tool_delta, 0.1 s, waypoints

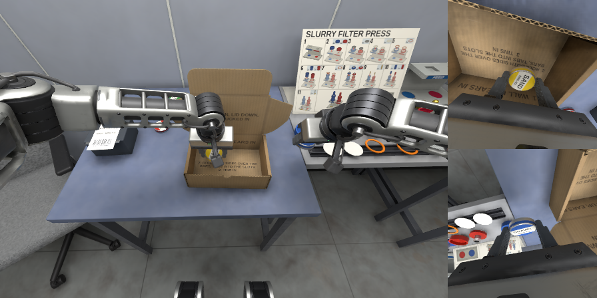R 228 391 336, -2 89 46, -100 -1 -3, 54. L -31 467 350, 0 98 20, -100 0 3, 54. Base. Head 0 52. Camera 516, 0 79 62, 100 0 0

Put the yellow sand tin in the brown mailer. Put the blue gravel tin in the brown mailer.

R517521490499500499484 L501502527500500500484 B501500500 E499499
